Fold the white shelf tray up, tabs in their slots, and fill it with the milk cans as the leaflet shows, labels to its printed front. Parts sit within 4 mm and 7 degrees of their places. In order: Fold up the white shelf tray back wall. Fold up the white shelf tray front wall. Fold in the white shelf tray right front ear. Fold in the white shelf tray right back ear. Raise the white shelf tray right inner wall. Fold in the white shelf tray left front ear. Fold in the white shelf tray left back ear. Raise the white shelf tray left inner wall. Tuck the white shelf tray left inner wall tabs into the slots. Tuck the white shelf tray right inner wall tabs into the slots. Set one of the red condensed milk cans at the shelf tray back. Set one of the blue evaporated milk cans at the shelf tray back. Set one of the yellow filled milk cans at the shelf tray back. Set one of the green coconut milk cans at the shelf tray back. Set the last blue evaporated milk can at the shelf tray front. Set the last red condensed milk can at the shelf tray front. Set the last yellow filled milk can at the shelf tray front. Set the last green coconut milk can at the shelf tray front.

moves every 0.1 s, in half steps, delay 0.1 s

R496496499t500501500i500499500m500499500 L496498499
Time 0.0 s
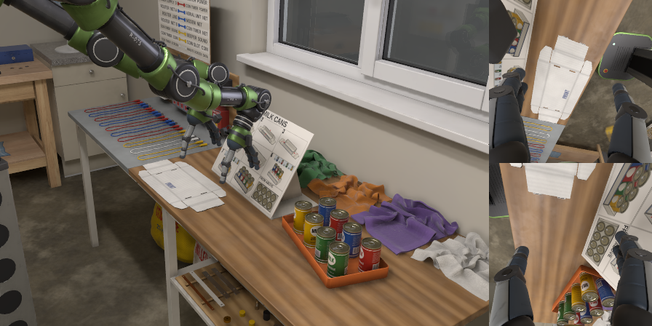C525 R500676616500600500567500574126t500425646i512574647m488574647e457589568 L468662631500600500433500426126t500575645i512426647m488426647e401579617

R496500499505500495500t500509500i500491500m500491500 L494498499502500491500
R496502499515502486500t500512500i500488500m500488500 L491500498506498480500
R493500496522502480500t500511500i500489500m500489500 L485502497508498471500
R490494492527504477500t500510499i500490499m500490499 L483500496511498467500
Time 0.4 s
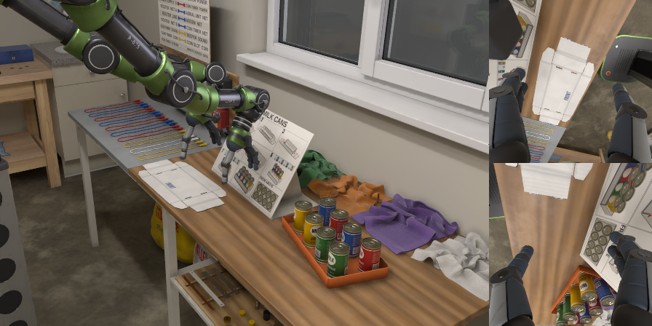C525 R500676616506600506567492574109t500436646i512562647m488562647e452596563 L468662631508600502434507425126t500575645i512426647m488426647e394588615

R483492490526520481500t500511500i500489500m500489500 L469508497508490471500
R474496486523550493500t500511500i500489500m500489500 L447522500502476481500
R465500484519578504500t500512500i500488500m500488500 L422538502494454491500
R459502481518596514500t500511500i500489500m500489500 L404552502486430495500
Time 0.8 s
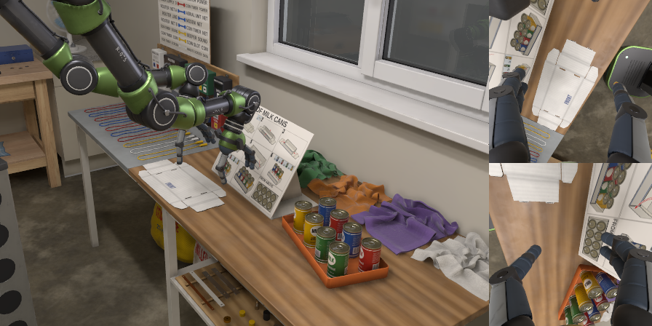C525 R497676614515597517581478555084t500449646i512550647m488550647e443605552 L461665631520598506445517418126t500575645i512426647m488426647e379601611

R456500480511604522500t500511500i500489500m500489500 L400554501482412502500
R454500480501606529500t500511500i500488500m500488500 L405548500479402517500
R454498480491606533500t500512500i500488500m500488500 L420540500477396526500
R456500480483606533500t500512500i500488500m500488500 L434534501480394527500
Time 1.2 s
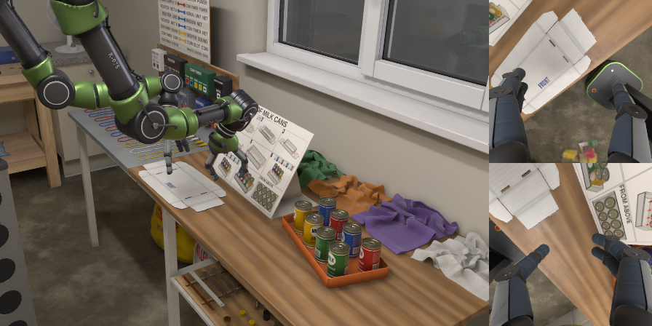C525 R489676611511599512599489498057t500462646i512536647m488536647e439609545 L445673631511599504494505400126t500575645i512426647m488426647e363609609

R457500481482608529500t500505500i500497500m500497500 L445532501484394520500
R456502480489610521500t500508498i500494499m500494499 L448528498491400512500
R447502476495612512500t500504500i500496500m500496500 L454522496495412505500
R438500472497614505500t500507499i500494499m500494499 L460516497498428500500
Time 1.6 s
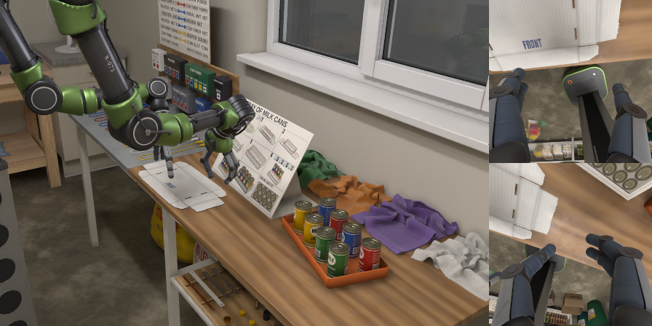C525 R483677608501600500580499440041t500471645i512529646m488529646e433612538 L437679632500600500549500413126t500575645i512426647m488426647e353613605

R419500464500612502500t500516496i500487497m500487497 L473510498500450498500
R398502452500610500500t500503500i500497500m500497500 L484506500500472500500
R382504446502598500500t500497501i500501501m500501501
R378502443502580500500 L498500500
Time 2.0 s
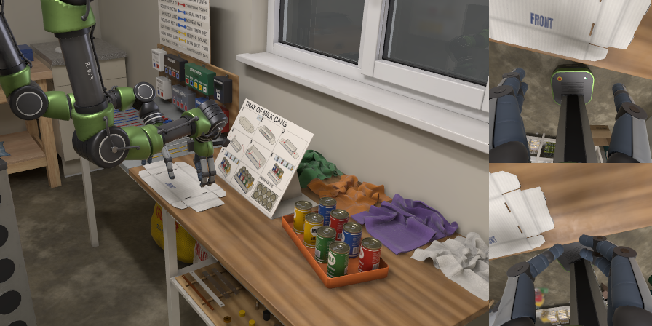C525 R467677601500600499530499405028t500478644i512523646m488523646e414616521 L434680631500600499567500426126t500575645i512426647m488426647e347614602

R387502447502558500500t500495501
R405502455502538501500
R433502469502522501500
R461500482
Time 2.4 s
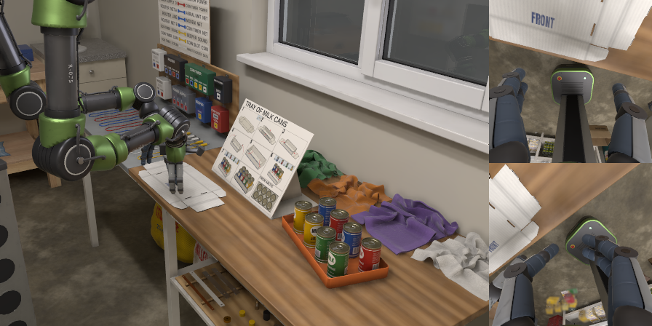C525 R451677593500600500503500400035t500473645i512525647m488525647e403615505 L433680631500600500567500426126t500575645i512426647m488426647e347614602

R484500492500504500500
hold
R498500499
hold
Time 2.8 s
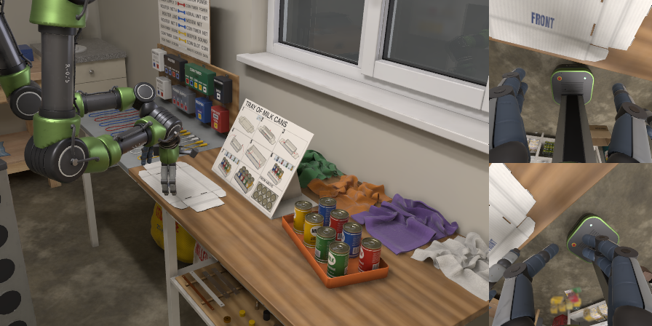C525 R449678593500600500501500400035t500473645i512526647m488526647e402614503 L434680631500600500567500426126t500575645i512426647m488426647e347614602

hold
hold
R496498499 L497498497
R495498497
hold
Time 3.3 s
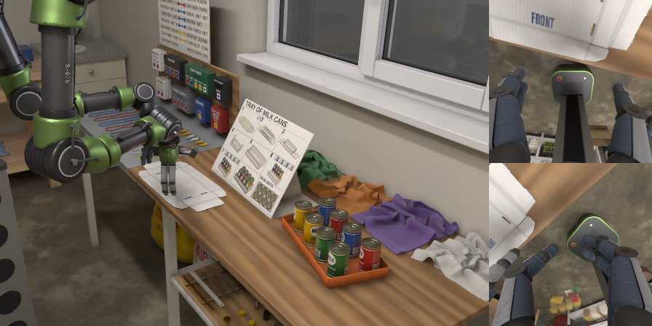C525 R449677593500600500501500400035t500473645i512526647m488526647e402614503 L434680631500600500567500426126t500575645i512426647m488426647e347614602

L498498499
hold
hold
B502503499
B508510495
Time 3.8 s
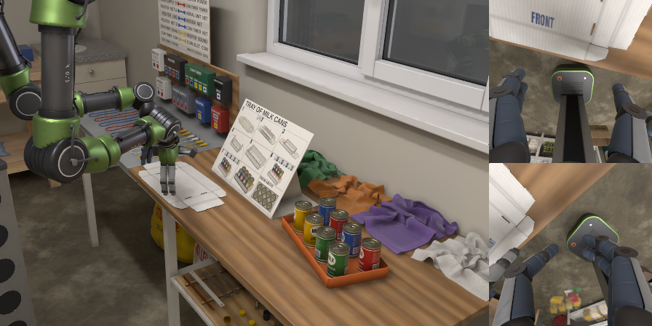C525 R448677592500600500501500400035t500473645i512526647m488526647e401614503 L433680631500600500567500426126t500575645i512426647m488426647e347614603

B517521490
B525531486
B532539482
B537544480
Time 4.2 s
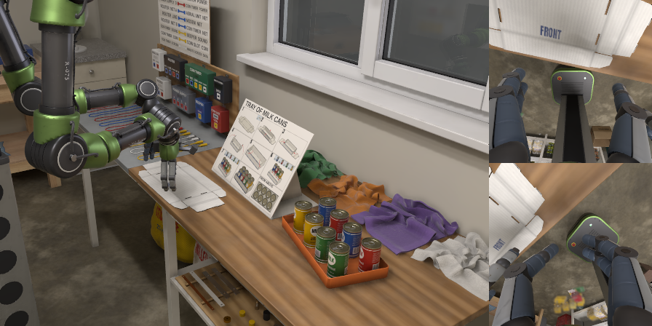C525 R448677604500600501497501400035t500473645i512526647m488526647e398614517 L434680643500600500564500423126t500575645i512426647m488426647e347614619

B539547478
B538547478
B535543480
B530537483
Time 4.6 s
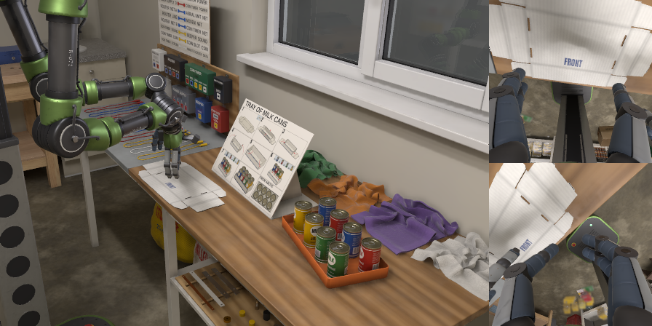C525 R448678625500600500490500400035t500473645i512526647m488526647e392614540 L437680666500600499559500419126t500575645i512426647m488426647e348614645

L498498492502500500500 B524529486
L498498492 B516520490
B507509496
hold
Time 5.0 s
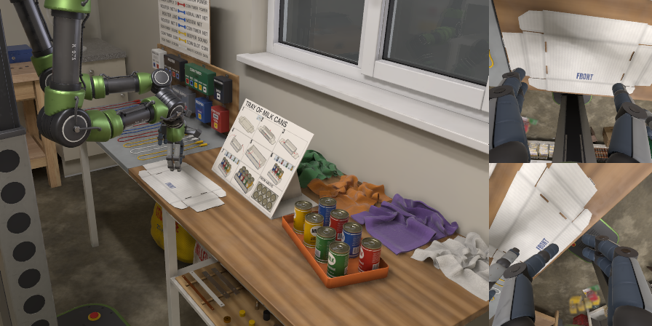C525 R449678635500600500487500401035t500473645i512526647m488526647e390614551 L439680675500600500557500418126t500575645i512426647m488426647e349615657

hold
hold
hold
hold
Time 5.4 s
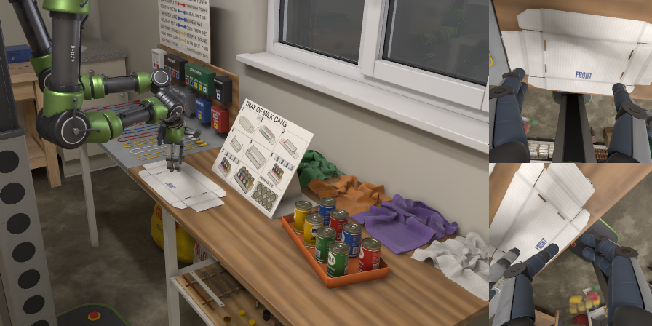C525 R449677632500600500487501401035t500473645i512526647m488526647e390614550 L439680673500600500557500418126t500575645i512426647m488426647e349614657

hold
hold
hold
hold
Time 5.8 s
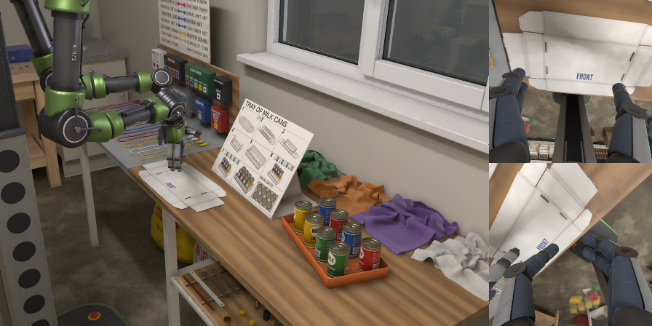C525 R449677634500600500487500401035t500473645i512526647m488526647e390614551 L439680674500600500557500418126t500575645i512426647m488426647e349614657

hold
hold
hold
R515506521494502501500 L500532502502500501500
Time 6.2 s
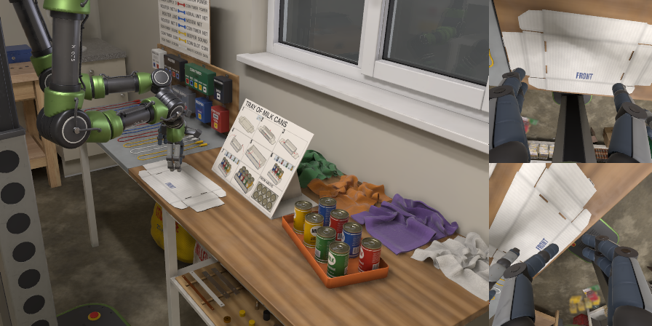C525 R449677633500600500487500401035t500473645i512526647m488526647e390614551 L439680674500600500557500418126t500575645i512426647m488426647e349614657

R535516543490502500500 L504564501
R556524565484504502500 L506596501505500503500
R568528579482504502500 L508608500507500503500
R574530585480504503500 L506606501
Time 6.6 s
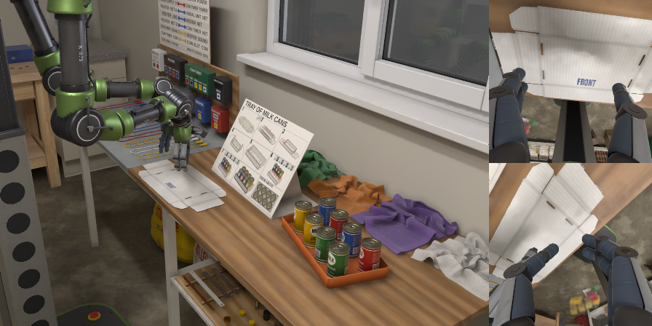C525 R457681642499600493486492401035t500473645i512526647m488526647e400616562 L440693674498600502557503418126t500575645i512426647m488426647e354613658

R574530589478504503500 L502592500
R574532589478504503500 L498572499
R574534585478504503500 L496552499500500500500
R565550575482504502500 L496534499
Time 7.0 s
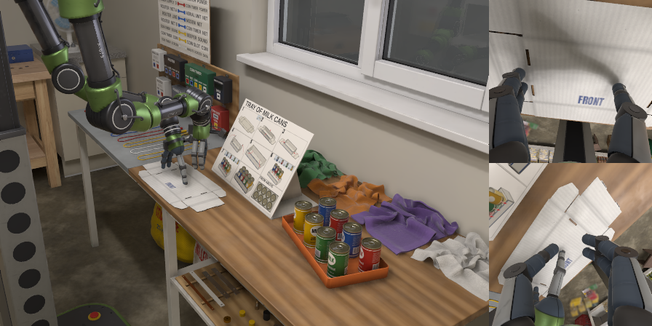C525 R469687656496598480484479404035t500473645i512526647m488526647e417614583 L441707674497600504557504418126t500575645i512426647m488426647e359612660

R554566563486504501500 L500520498
R534576541490502500500 L501518485
R519574520 L506516474t500498501
R507554504 L506516474t500498501
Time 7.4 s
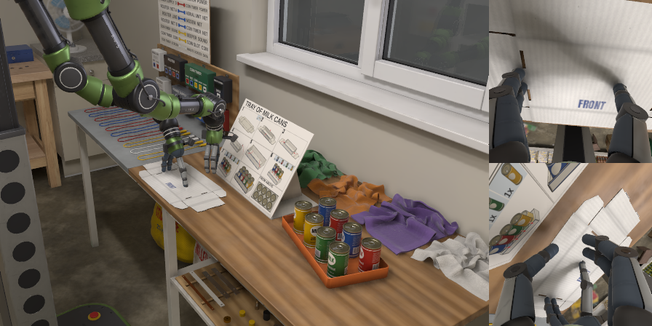C525 R476698665495596472482472406035t500473645i512526647m488526647e429606600 L442708673500600501557501418126t500576645i512425646m488425646e361611660

L500518482
L494522491i500502501m500502501
L489524496
Li500503501m500503501
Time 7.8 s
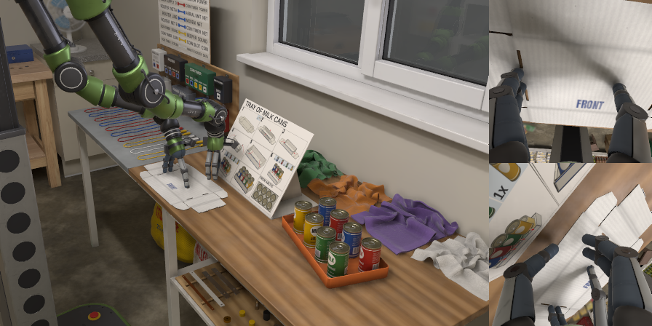C525 R477702665495596473482472406035t500473645i512526647m488526647e430605602 L443708672500600501557501418126t500576645i512424646m488424646e361611660

Lt500498501m500504501
Li500504501
Lm500504502
Lt500497502i500504502
Lt500496502m500504502
hold
R502500500 Li500504502m500505502
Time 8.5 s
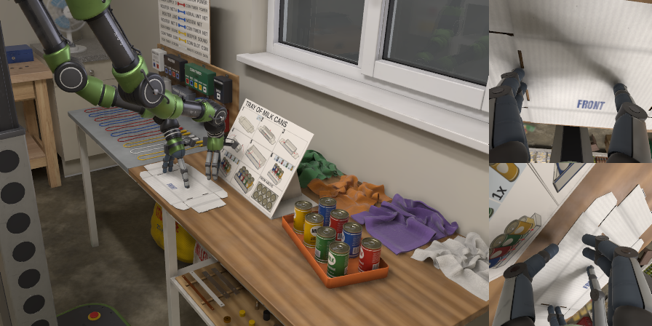C525 R477702665495596473482472406035t500473645i512526647m488526647e430605602 L442708672500600501557501418126t500576645i512425646m488425646e361611660

R504500501
Lt500495502
Li500505502
Lm500505502
hold
